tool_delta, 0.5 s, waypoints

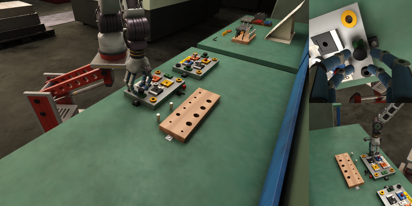R -62 441 680, 0 100 1, -79 1 -61, 37, tips 18 -26 146, 18 27 147, -18 22 146, -18 -22 146. Base. Camera 503, 1 61 79, 100 -2 0

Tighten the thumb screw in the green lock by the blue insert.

R510515500500500373498t500500500i500499500m500504501r500496501 B500500500
